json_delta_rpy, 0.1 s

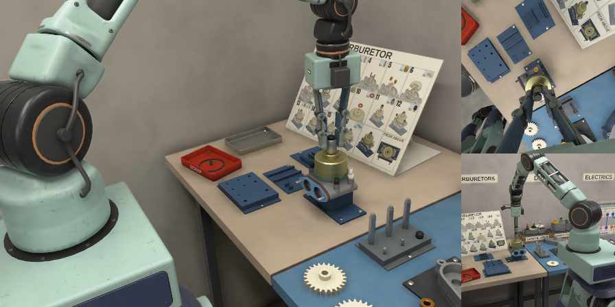R 166 -559 176, 0 1 -100, -28 -96 -1, 23. Base. Camera -539 -2 610, 81 -37 -46, -45 -89 -9

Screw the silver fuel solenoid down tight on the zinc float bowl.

{"arm": {"position": {"x": -0.1, "y": -0.4, "z": -0.1}, "rotation": {"roll": 0.0, "pitch": 0.0, "yaw": -5.6}, "grip": 0.10}}
